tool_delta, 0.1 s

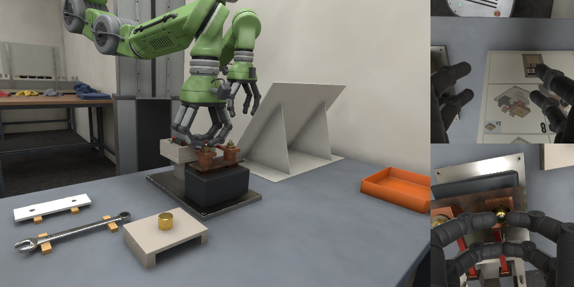R -22 148 545, 0 100 -1, -85 0 -52, 7, tips 19 -12 130, 18 11 131, -18 6 128, -18 -6 128. L 82 103 829, -1 100 0, 78 0 63, 72, tips 18 44 146, 18 -44 147, -18 -44 147, -18 44 147. Base. Camera 271, 1 25 97, 100 -5 0

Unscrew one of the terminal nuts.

R502508501500500443493t500504498i500490495m500497498r500504498 L500500500500500500501t500499500i500500500m500500500r500500500
